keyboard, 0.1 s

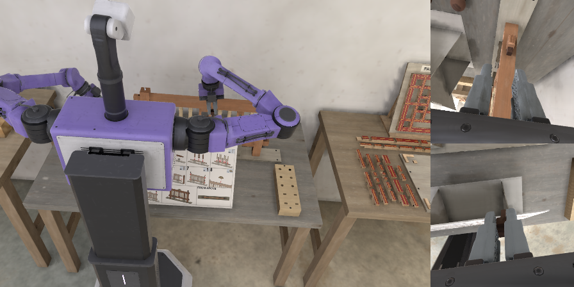R 49 886 1111, 10 99 5, 99 -11 7, 13. L -422 1025 1249, 64 77 -2, 4 0 100, 28. Base. Camera 1276, 5 69 72, 100 -7 0

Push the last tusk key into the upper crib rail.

R> a25 r5 w10 q5 x13
